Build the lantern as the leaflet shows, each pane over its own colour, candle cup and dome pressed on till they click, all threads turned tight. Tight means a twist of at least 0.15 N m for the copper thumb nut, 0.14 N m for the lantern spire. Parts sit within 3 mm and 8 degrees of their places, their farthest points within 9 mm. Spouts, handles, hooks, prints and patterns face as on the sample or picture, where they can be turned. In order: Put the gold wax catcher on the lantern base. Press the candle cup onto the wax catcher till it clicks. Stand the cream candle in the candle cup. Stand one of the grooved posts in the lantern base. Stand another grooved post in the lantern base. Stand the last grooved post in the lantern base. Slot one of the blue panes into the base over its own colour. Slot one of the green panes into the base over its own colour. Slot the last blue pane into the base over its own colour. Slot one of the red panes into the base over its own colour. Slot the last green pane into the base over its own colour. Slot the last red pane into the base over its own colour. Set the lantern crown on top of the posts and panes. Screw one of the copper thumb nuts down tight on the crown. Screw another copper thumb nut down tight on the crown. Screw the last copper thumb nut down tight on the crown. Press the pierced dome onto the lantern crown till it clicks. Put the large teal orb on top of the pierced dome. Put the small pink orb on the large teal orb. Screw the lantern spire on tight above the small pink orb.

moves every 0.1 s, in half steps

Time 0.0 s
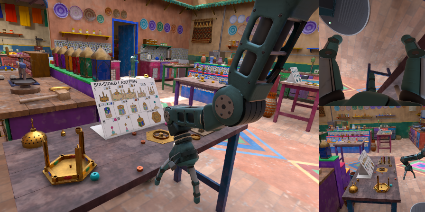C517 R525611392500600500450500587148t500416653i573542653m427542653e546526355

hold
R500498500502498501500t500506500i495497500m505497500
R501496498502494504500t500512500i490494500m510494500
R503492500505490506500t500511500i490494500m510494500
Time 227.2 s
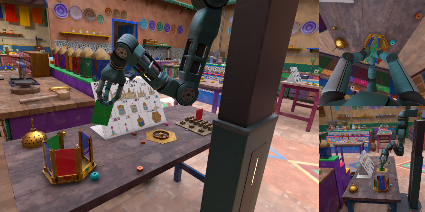C517 R449551429470595499534510406001t500488652i506504652m494503651e524536427

R485492465506464492500
R486494464505464490500
R486494464506464489500
R486494464508462490500
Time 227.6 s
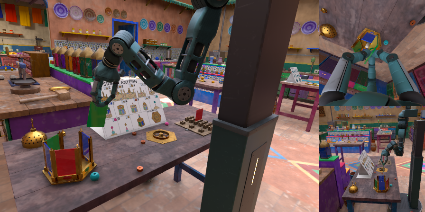C517 R446550421478597497558511419001t500488652i506504652m494503651e520535425

R485492462508462490500
R486494461506464489500
R486494461505464490500
R486494464506464492500
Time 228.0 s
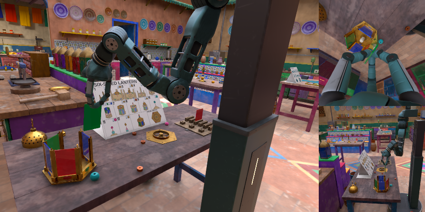C517 R443549413486599497578509439001t500488652i506504652m494503651e514533422

R486494464508464490500
R487494465508464490500
R489496467506464492500
R491506476505466493500
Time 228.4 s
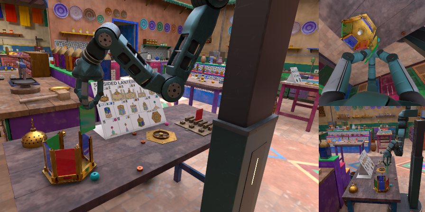C517 R441548406494600500592506462001t500488652i506504652m494503651e509531419

R495518483502468496500
R499520493501478499500
R500518500500488500500
R501510501
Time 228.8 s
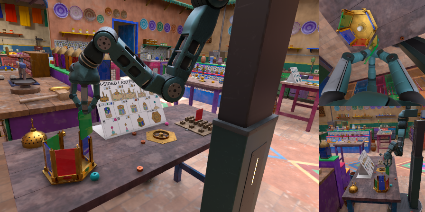C517 R440552403496600501598504479001t500488652i506504652m494503651e511532419

hold
hold
hold
R494508500501500501500
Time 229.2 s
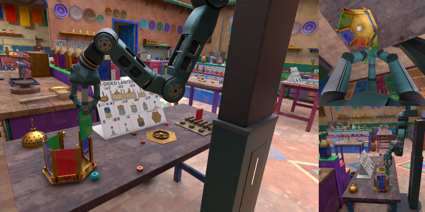C517 R440552403496600501598504479001t500488652i506504652m494503651e511532420

R490516501500500503500
R491520502500500503500
R494518503500500503500
R496516501
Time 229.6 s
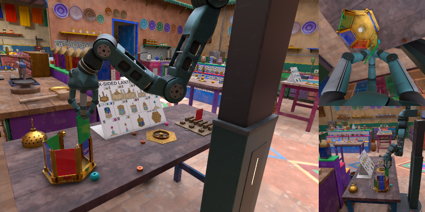C517 R438556404494600501598506479001t500488652i506504652m494503651e512532420

R499514501501500501500
R500514500
R500512500
R500506500
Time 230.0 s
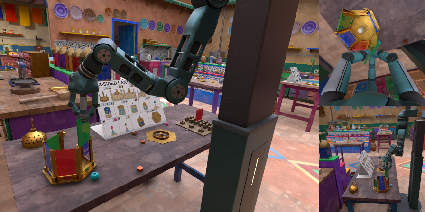C517 R438559404493600501598507479001t500488652i506504652m494503651e514533421

hold
hold
hold
R500510500
R500522500
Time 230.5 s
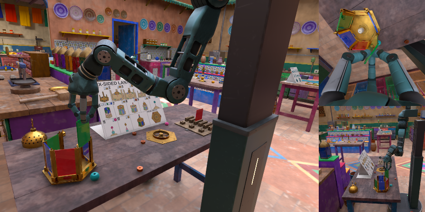C517 R438560404493600501598507479001t500488652i506504652m494503651e514533421

R501538501
R500550500
R500554500
R500554500
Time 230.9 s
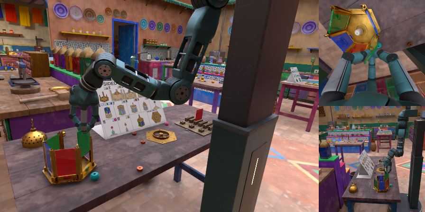C517 R438571404493600501598507479001t500488652i506504652m494503651e517534422

R501556499
R500552500
R500540500
R500528500
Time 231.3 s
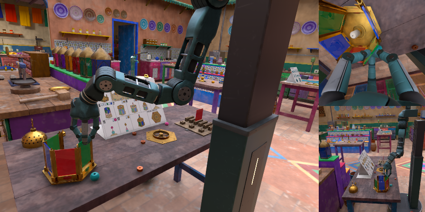C517 R438581404493600501598507479001t500488652i506504652m494503651e519535423

R500518500
R500512500
R500506500
hold
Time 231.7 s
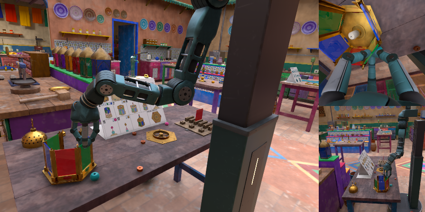C517 R438583404493600501598507479001t500488652i506504652m494503651e520535423

hold
Rt500510495i489493492m511493493
Rt500503499i496498498m504498498
Rt500499500i501500500m499500500
Rt500499500m499501500
Rt500498500i501501500m499501500
Rt500498499i502501499m498501499
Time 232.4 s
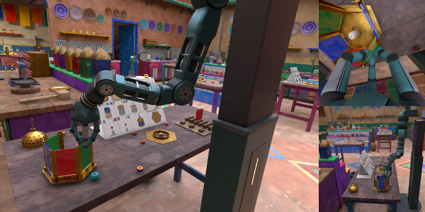C517 R438583404493600501598507479004t500486653i508504653m492504652e520535423

Rt500495500i507504500m494504500
Rt500492499i512507499m488507500
Rt500494500i510506500m490506501
Rt500497500i506503501m494503501
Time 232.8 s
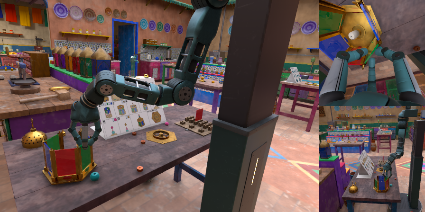C517 R438583404493600501598507479024t500479652i517510652m483510652e520535423

R500498500
R500486500
R500472500
R500452500500504500500
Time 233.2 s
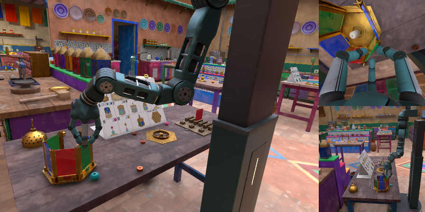C517 R438580404493600501598507479027t500478653i519511653m481511652e520535423

R505440506499510499500
R520452531497520500500
R537476558497532500500
R549494577499538499500
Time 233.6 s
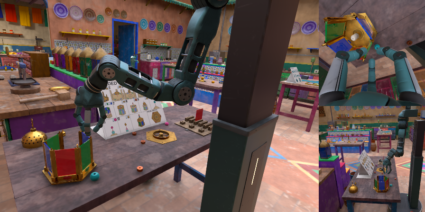C517 R442571410493600501594507465027t500478653i519511653m481511652e521535424

R551498583499538499500
R553500585499538499500
R553500582499538499500
R553500576499538499500
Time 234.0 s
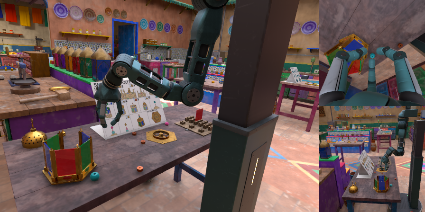C517 R453570427494600501580505440027t500478653i519511653m481511652e531537429

R553500573499538499500
R559500576499538499500
R566500581499538499500
R569500578499540499500
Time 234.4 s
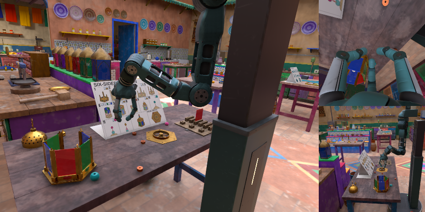C517 R464570442494600500563504423027t500478653i519511653m481511652e541537431

R567500574499540499500
R567500571500538497500
R566500570500538497500
R567500571500538497500
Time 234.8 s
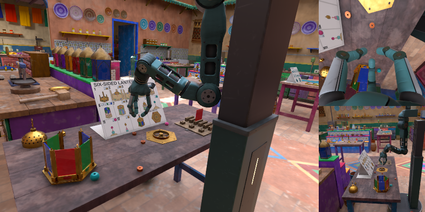C517 R480570459495600500535502406027t500478653i519511653m481511652e549537429

R569500573500538500500
R570500574500538500500
R567500574500538497500
R563500575500538497500
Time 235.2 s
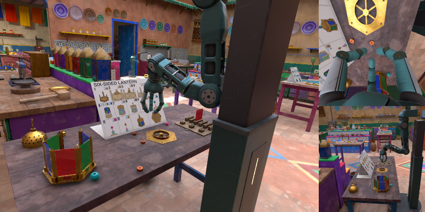C517 R495570475496600500507500400027t500478653i519511653m481511652e550537424

R560500578500538497500
R563500581500538497500
R564500582500538497500
R563500578501538499500
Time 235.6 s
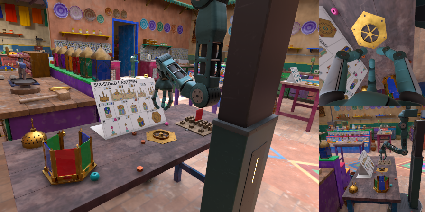C517 R507570489497600500482499402027t500478653i519511653m481511652e544537425

R560500575501538499500
R562500574500538497500
R566498575500538497500
R572498576500538497500
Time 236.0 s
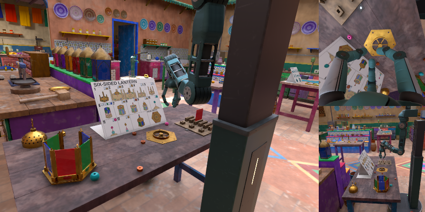C517 R522570507497600500452499412027t500478653i519511653m481511652e538537435

R573500574500538497500
R573500569500538497500
R574498560500538497500
R575498556500538497500
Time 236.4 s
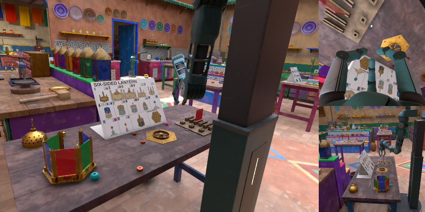C517 R538570521498600500430499429027t500478653i519511653m481511652e537536448

R577500555501538499500
R580500555501538499500
R582498555500538497500
R582498555500538497500
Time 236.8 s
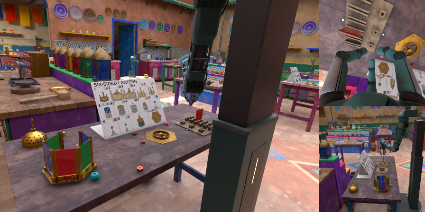C517 R555570533499600500413499452027t500478653i519511653m481511652e540532461

R580500552500538497500
R566510543500536497500
R551520532500532497500
R526528517500520500500
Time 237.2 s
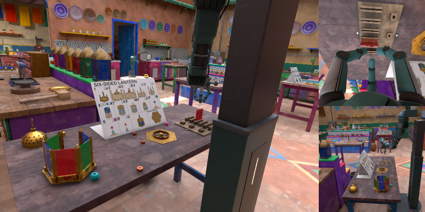C517 R570573542500600500403500476027t500478653i519511653m481511652e545526474

R508528506500508500500
R499518499501502499500
R499506499
hold
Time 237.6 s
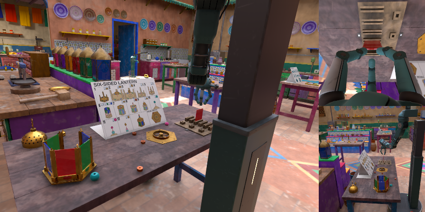C517 R571576543500600500402500480027t500478653i519511653m481511652e545525474

hold
R499512501
R497524503500498500500
R497530503
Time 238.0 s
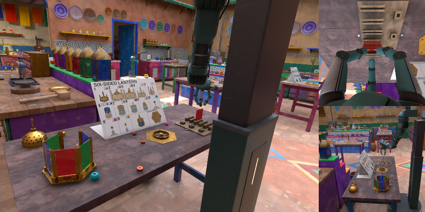C517 R571579543500600500402500480027t500478653i519511653m481511652e545525474

R499532501500498500500
R499532499
R500530500
R500526500
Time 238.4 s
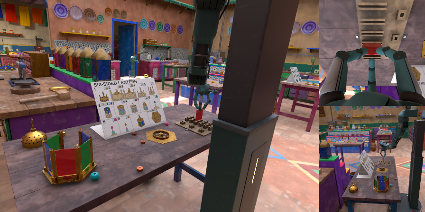C517 R570586544500600500402500479027t500478653i519511653m481511652e545525474

R500520500
R500512500
hold
hold
Rt500503500i497498500m502499500
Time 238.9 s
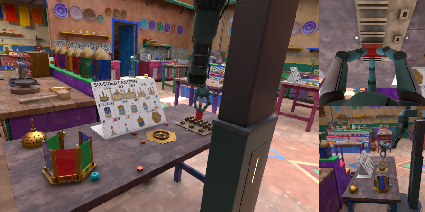C517 R570588544500600500402500479027t500478653i519511653m481511652e545525475

Rt500505500i495497500m504498500
Rt500505500i495497500m504498500
Rt500505500i495497500m504497500
Rt500505500i495497500m504497500
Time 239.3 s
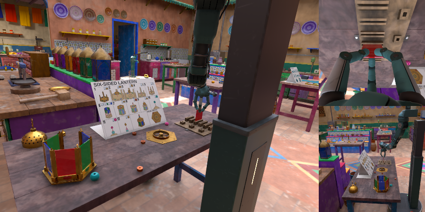C517 R570588544500600500402500479015t500484653i513508653m486508653e545525475

Rt500505500i495497499m504497500
Rt500505500i494497499m505497500
Rt500505500i495497500m505497500
Rt500505500i495497500m501500500
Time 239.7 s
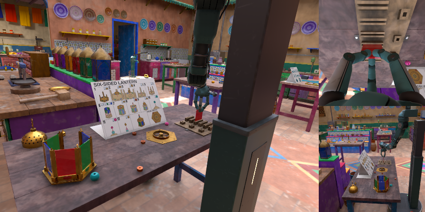C517 R570588544500600500402500479006t500489653i509505654m489506654e545525475

Rt500506499i500500499
Rt500504498i495497497m506497497
Rt500507495i489494493m513492493
Rt500511493i484490490m519489489
Rt500512493i483490489m519489488
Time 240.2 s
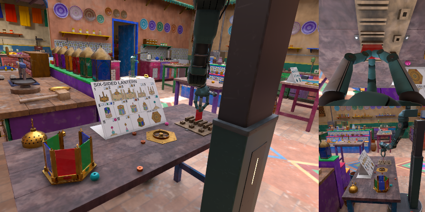C517 R570589544500600500402500479001t500492652i506504652m490506653e545525475

hold
hold
R500488500
R500476500
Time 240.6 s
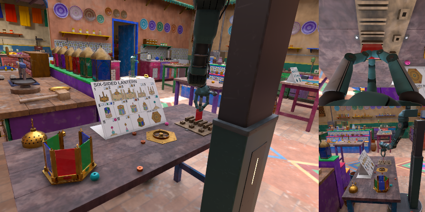C517 R570587544500600500402500479001t500493652i506504652m490506653e545525474

R499464499500498500500
R497458497499496501500
R484458488499486501500
R467464476500476500500
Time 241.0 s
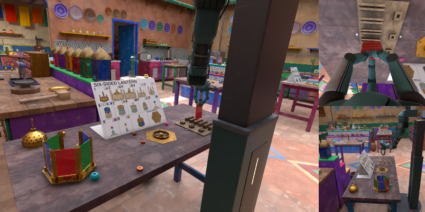C517 R568579542500600500404500472001t500493652i506503652m490506653e544526473

R447474459499468499500
R433480447499464499500
R425484441499462501500
R424486440499464501500
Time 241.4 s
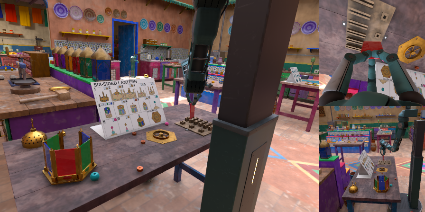C517 R554574531500600500415500448001t500493652i506503652m490506653e540532460

R423486443499464501500
R423486443499462501500
R423486443499462501500
R425486441499464501500
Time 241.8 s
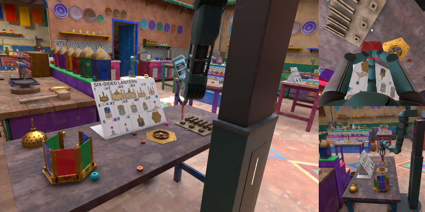C517 R537571519501600499432500426001t500493652i506503652m490506653e537536447

R425484441499464501500
R423484443499462501500
R423486443499462501500
R425486441499464501500
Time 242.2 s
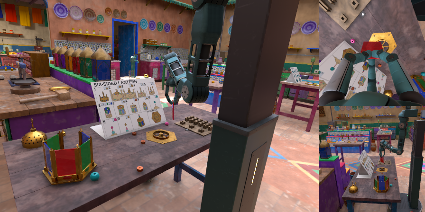C517 R521568506501600499455500411001t500493652i506503652m490506653e537537437

R423486443499464501500
R423486443497464503500
R423486443497462503500
R423486443497462503500
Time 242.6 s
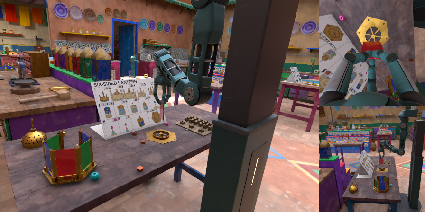C517 R505565494501600499481499402001t500493652i506503652m490506653e538537432

R423486443499464501500
R423484443499464501500
R423484443497464503500
R422484444497462503500
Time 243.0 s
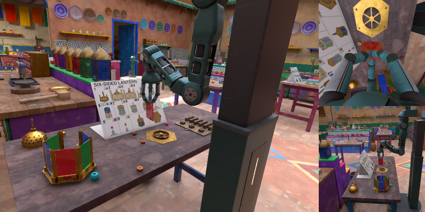C517 R491562483501600498504498400001t500493652i506503652m490506653e537537433

R422486444499462501500
R423486443499462501500
R423484443497464503500
R423484443497464503500
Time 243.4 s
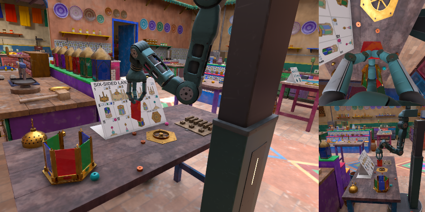C517 R473559469501600498535498406001t500493652i506503652m490506653e531537434

R423484443499464501500
R422484441499462501500
R425486441497462503500
R425486441497464503500
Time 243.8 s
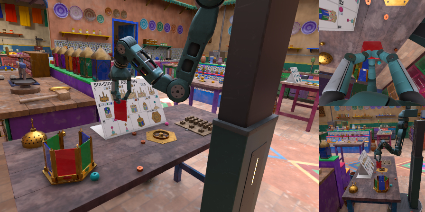C517 R456555456501600497559497420001t500493652i506503652m490506653e521535434

R423484443499464501500
R423482443499462501500
R423484443497464503500
R423486443497464503500
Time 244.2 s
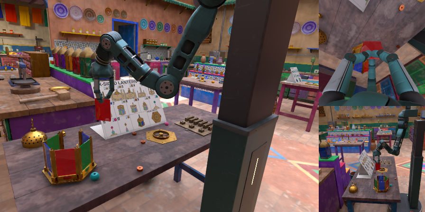C517 R440552444502600497579497438001t500493652i506503652m490506653e509532433

R423484443497462503500
R426484443499462501500
R426484443499464501500
R426486443498464504500
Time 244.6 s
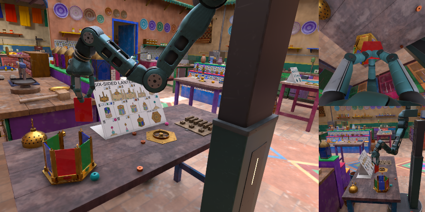C517 R424549432502600496593496462001t500493652i506503652m490506653e497526430

R436492450498466504500
R448502461497470503500
R470514479499480501500
R492522494499488501500
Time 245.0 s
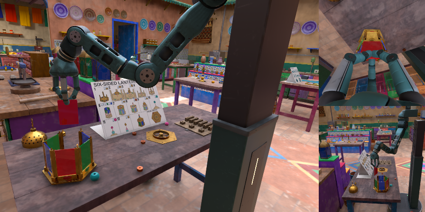C517 R414550424502600496598497481001t500493652i506503652m490506653e489521427

R503516500
hold
hold
R500500500
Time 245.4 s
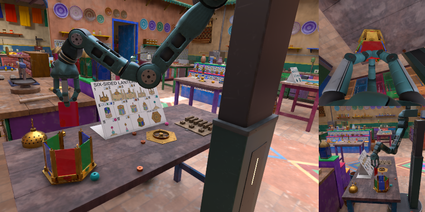C517 R415552424502600496598498482001t500493652i506503652m490506653e491522428

R500502500
R499510501500502500500
R500518503497504500500
R500522503
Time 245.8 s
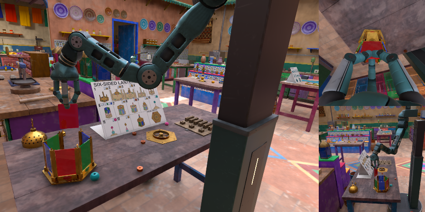C517 R415555425502600494598497480001t500493652i506503652m490506653e491523428

R500522503499502499500
R500518503
R499514501
R500514500
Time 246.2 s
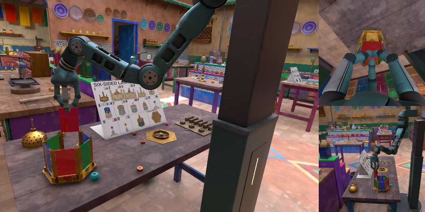C517 R414558425502600494598497480001t500493652i506503652m490506653e492523428

R500512500
hold
R500502500
hold
hold
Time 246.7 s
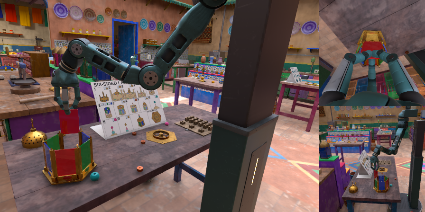C517 R414560425502600494598497480001t500493652i506503652m490506653e493524428

R500510500
R501522501
R501538501
R500548500
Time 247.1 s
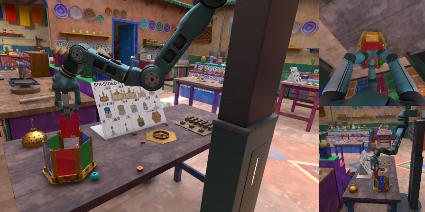C517 R415566425503600494598496480001t500493652i506503652m490506653e494524428

R500554500
R500556500
R500556500
R503552500
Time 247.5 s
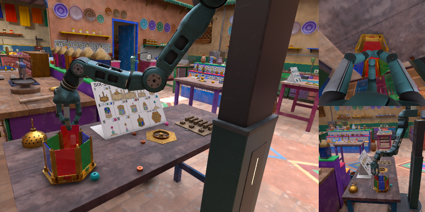C517 R414578425503600494598496480001t500493652i506503652m490506653e496525428

R501540501
R500528500
R500516500
R500512500
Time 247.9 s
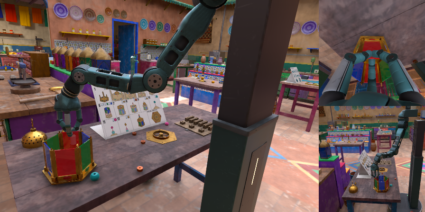C517 R415583425502600494598496480001t500493652i506503652m490506653e496526428

R500508500
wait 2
Rt500510494i486492491m516491490
R500500500t500502497i495497495m508495494
Rt500494500i505503499m499500498
